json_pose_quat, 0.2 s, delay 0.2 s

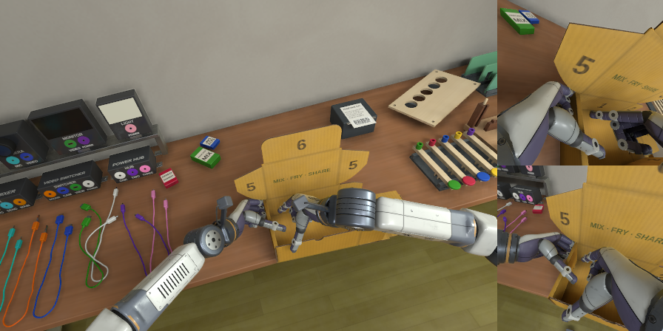R 535 180 87, -12 51 -85, 99 8 -9, 71, tips 14 -11 123, 18 106 124, 6 44 75, -10 40 66, -21 39 60. L 593 207 64, 3 -90 -44, -96 -15 25, 71, tips 24 16 122, 16 -96 126, 6 -44 75, -10 -40 66, -21 -39 60. Base. Camera 161 218 736, 68 5 -73, -8 -99 -14
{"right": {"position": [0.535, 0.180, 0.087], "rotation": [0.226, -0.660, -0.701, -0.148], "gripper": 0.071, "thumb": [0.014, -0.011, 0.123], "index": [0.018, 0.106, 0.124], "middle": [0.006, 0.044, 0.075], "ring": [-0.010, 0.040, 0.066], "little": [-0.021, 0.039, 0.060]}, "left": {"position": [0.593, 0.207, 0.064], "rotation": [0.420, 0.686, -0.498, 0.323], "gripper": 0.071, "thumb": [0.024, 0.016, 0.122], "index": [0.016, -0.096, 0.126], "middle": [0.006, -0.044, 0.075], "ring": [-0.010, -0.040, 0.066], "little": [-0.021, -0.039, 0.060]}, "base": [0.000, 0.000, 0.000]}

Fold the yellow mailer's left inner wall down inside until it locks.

{"right": {"position": [0.547, 0.187, 0.117], "rotation": [0.147, -0.669, -0.717, -0.128], "thumb": [0.015, -0.012, 0.123], "index": [0.016, 0.106, 0.124], "middle": [0.006, 0.043, 0.075], "ring": [-0.010, 0.041, 0.066], "little": [-0.021, 0.039, 0.059]}, "left": {"position": [0.590, 0.206, 0.056], "rotation": [0.413, 0.683, -0.505, 0.330], "gripper": 0.054, "thumb": [-0.002, 0.005, 0.122], "index": [0.017, -0.093, 0.126], "middle": [0.006, -0.044, 0.074], "ring": [-0.010, -0.040, 0.065], "little": [-0.021, -0.039, 0.059]}}
